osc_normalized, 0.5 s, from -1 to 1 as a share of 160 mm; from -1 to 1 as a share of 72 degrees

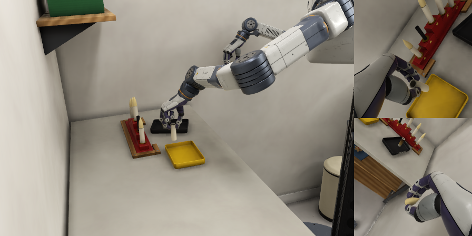R 465 -356 219, 0 0 -100, 80 60 0, 11, tips 15 34 124, 24 60 124, 6 60 125, -10 43 56, -22 41 51. L 602 229 126, 0 0 -100, -100 -9 0, 13, tips 15 -32 124, 24 -59 125, 7 -61 125, -10 -43 56, -22 -42 51. Base. Camera 201 1369 648, 30 -88 -38, -95 -30 -5

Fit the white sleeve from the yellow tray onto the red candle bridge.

[0.000, 0.000, 0.000, 0.000, 0.000, 0.000, 1.00, 0.000, 0.000, 0.000, 0.000, 0.000, 0.000, 0.000, 0.000, 0.000, 0.000, 0.000, 0.000, 0.000, 0.000, 0.000, 0.590, -0.211, 0.315, 0.002, -0.002, -0.016, 1.00, 0.000, -0.033, -0.008, -0.006, 0.011, -0.003, -0.004, 0.018, -0.001, 0.000, 0.000, 0.000, 0.000, 0.000, 0.000, 0.000, 0.000, 0.000]
